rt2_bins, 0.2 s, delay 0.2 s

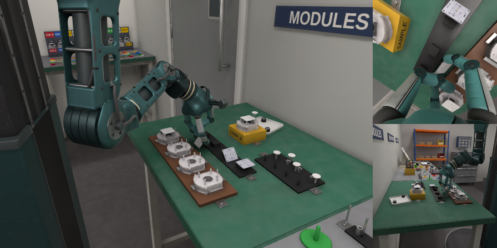R 316 205 44, 28 9 -96, -93 -23 -29, 44, tips 0 30 106, 26 15 153, -27 15 153. Base. Camera 133 -533 429, 15 90 -42, 98 -17 -2

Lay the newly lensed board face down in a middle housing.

0 125 125 136 159 151 82 205 128 128 128 128 128 128 128 128 128 128 128 128
